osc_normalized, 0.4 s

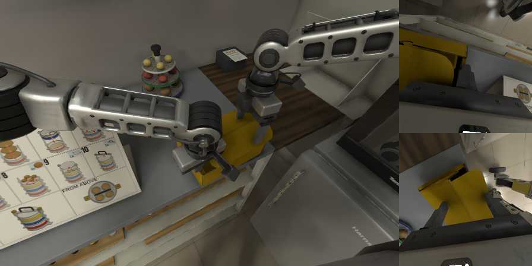R 416 -205 150, -1 0 -100, -99 -15 1, 86. L 350 -48 87, 16 4 -99, -36 93 -2, 0. Base. Head -10 50. Camera 114 -13 516, 63 -11 -77, -17 -98 0

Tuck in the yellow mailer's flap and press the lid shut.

[0.013, 0.007, -0.044, 0.092, -0.243, 0.002, -0.38, 0.000, 0.000, 0.000, 0.000, 0.000, 0.000, 1.00, 0.000, 0.000, 0.000, 0.000, 0.000]
